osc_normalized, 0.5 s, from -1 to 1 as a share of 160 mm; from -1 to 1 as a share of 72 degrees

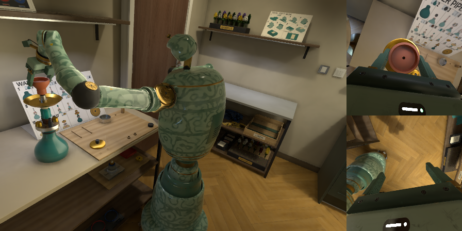R 192 -568 175, 0 0 -100, 0 -100 0, 110. L 524 512 394, 50 6 -87, 13 -99 1, 73. Base. Camera -384 918 716, 44 -78 -44, -83 -54 13

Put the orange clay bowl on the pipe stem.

[0.000, 0.000, 0.000, 0.000, 0.000, 0.000, -1.00, 0.000, 0.000, -0.045, 0.000, 0.000, 0.000, -0.14, 0.000, 0.000, 0.000]
